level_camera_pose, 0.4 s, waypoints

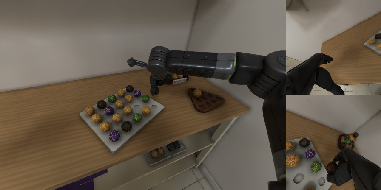R 68 357 479, 0 100 0, 24 0 97, 25, tips 15 18 124, 14 72 125, 6 43 67, -10 40 60, -21 41 54. L -339 209 97, 0 100 0, 68 0 -73, 96, tips 15 12 123, 21 -106 124, 4 -106 125, -13 -107 122, -28 -104 102. Base. Head -15 33. Camera 451, 2 63 77, 100 -3 0
R517589370500600500524500597025t500500500i500500500m500500500r500500500l500500500 L415552274500600500568500427096t500500500i500500500m500500500r500500500l500500500 B500500500 E500500

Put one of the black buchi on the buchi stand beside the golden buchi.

R541590381500600500551500586010t500509499i501491498m500500496r500500498l500500498
